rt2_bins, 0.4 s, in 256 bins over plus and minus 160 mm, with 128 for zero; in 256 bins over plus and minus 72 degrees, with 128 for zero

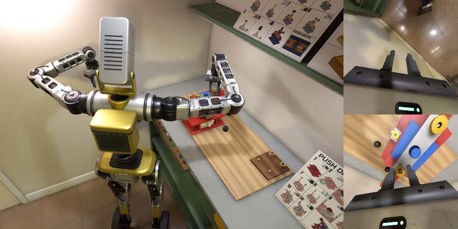R 391 -446 248, 0 0 -100, 20 98 0, 32. L 390 279 244, -1 0 -100, -87 50 1, 32. Base. Camera -680 -305 987, 74 8 -66, 11 -99 0

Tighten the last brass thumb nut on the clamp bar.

0 128 128 128 128 128 75 255 128 128 128 128 128 128 181 128 128 128
